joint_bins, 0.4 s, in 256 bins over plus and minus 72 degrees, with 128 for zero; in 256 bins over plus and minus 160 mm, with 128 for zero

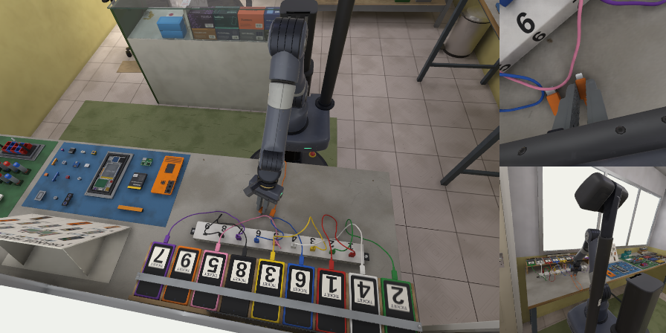R joints 7 31 104 -12 26 26, 508 -74 18, 32 -13 -94, -38 -92 0, 12. Torso joints 463. Base. Camera 890 9 908, -52 -14 -84, -14 99 -8

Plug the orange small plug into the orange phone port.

145 114 132 144 135 95 0 128 128 128 128
